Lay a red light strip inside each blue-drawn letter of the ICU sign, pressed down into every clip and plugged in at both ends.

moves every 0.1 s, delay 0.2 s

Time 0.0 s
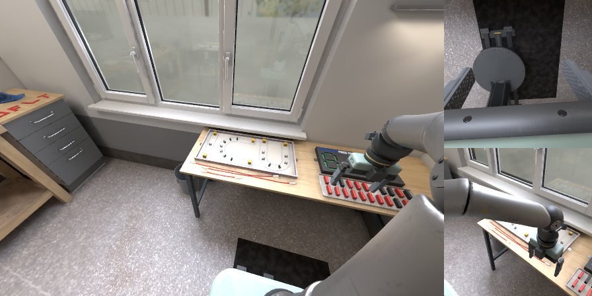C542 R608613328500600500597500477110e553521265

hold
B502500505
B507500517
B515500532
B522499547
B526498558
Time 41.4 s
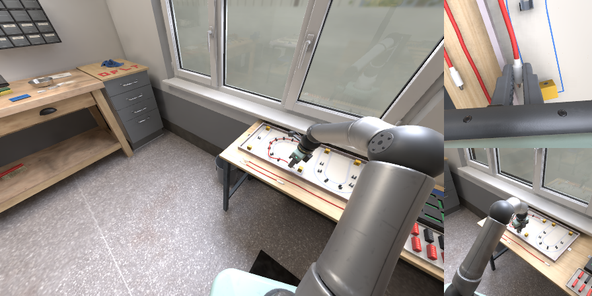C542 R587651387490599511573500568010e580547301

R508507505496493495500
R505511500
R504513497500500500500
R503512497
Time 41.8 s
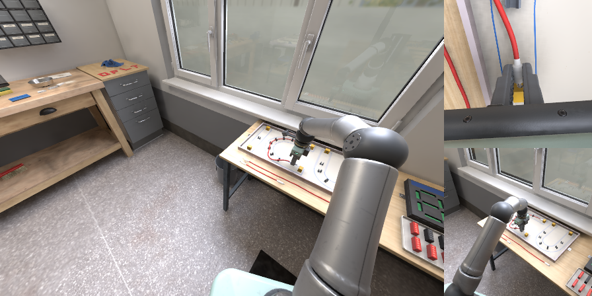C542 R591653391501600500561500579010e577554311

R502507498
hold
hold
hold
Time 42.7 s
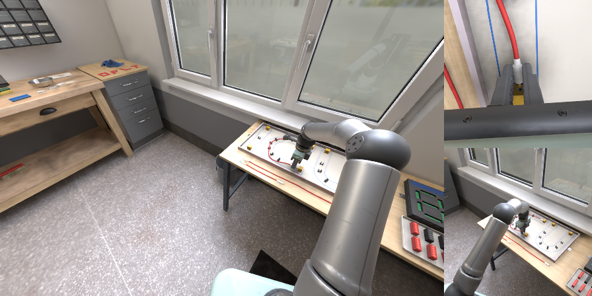C542 R593657390498600501561500579010e580556311

R507500495499500499500
R509501493
R510501492498500498500
R510501492
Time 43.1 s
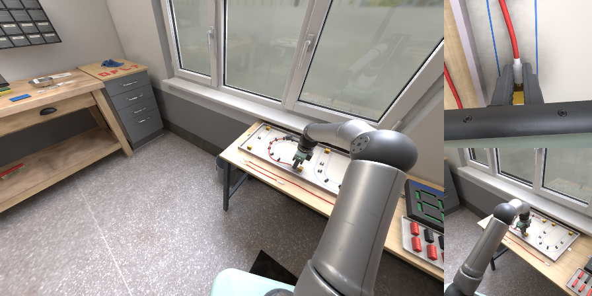C542 R594657389497600502561500579011e581555310

hold
hold
R503501497499500500500
R501501499500500500510
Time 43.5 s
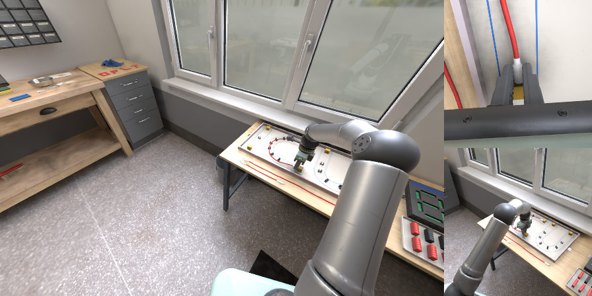C542 R595657388498600502561500579011e581555309

R500501500
hold
hold
hold
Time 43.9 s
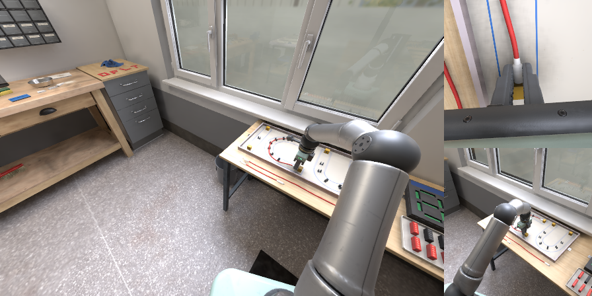C542 R595657388498600502561500579011e581555309

hold
R500497500
R500487500
R499477501500502500523
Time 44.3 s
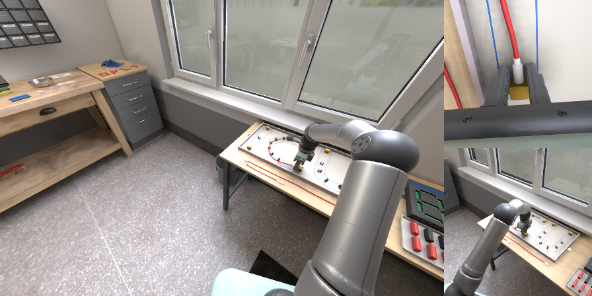C542 R595657388498600502561500579021e581555310

R491472507499509500500
R482474515499517500500
R471484525499528500500
R463495532499537500500
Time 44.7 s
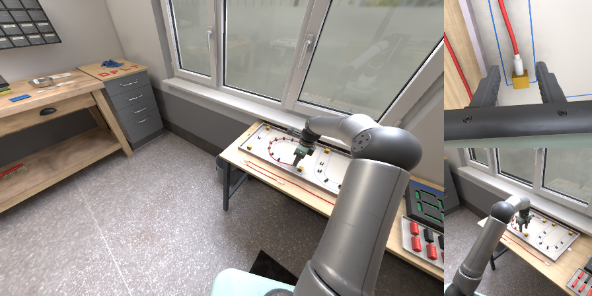C542 R592647391498600502568500573044e578552308

R458502535498540500500
R460504533499539499500
R467505527499532499500
R476503519500523499500
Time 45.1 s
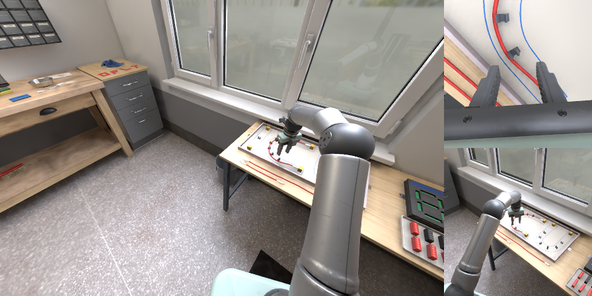C542 R576645404499600500596501526044e567556318

R488502510500513500500
hold
hold
hold
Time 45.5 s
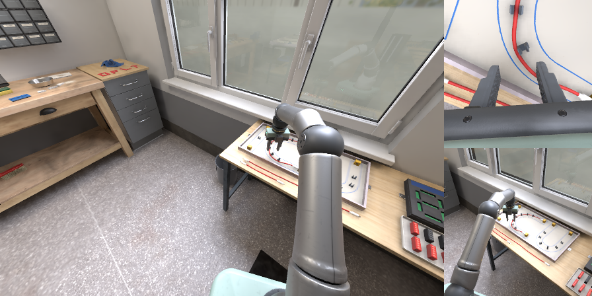C542 R568646411500600500600500497044e559562325

R502511496500484500476
R504522493500471500500
R503523495501479500500
R500517499
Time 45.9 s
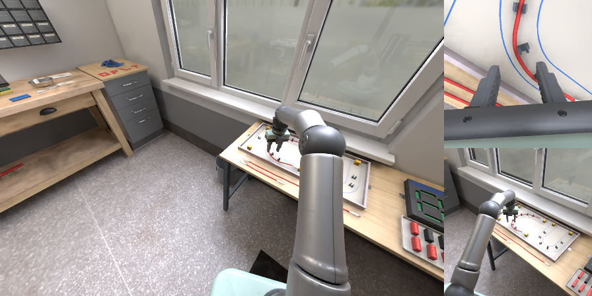C542 R568650410500600499599500513029e559563325

R500515500
R501515500
R500509500
R500502500500500500487
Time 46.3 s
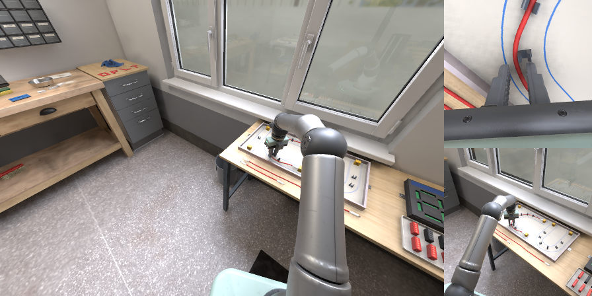C542 R569658409500600500597500525020e562564325

hold
R500500500
hold
R500498500
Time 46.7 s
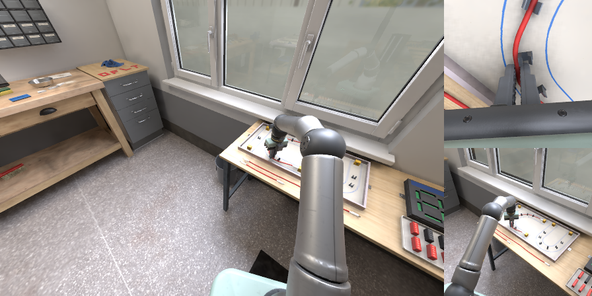C542 R569659409500600500597500525006e562565326

R500490500500500500497
R502483501500498500500
R507487502499487499500
R512496502499478499507
R509502502499483500500
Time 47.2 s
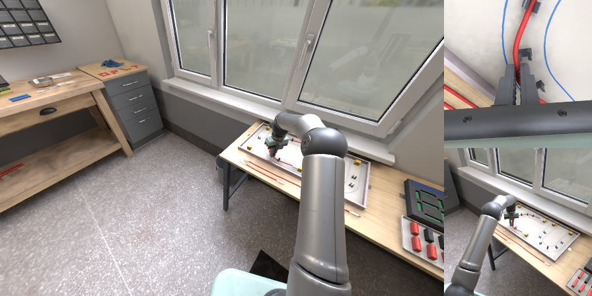C542 R569655409500600500596500527005e562564325

R503505500
R500510499500498500500
R501513499
R501510500
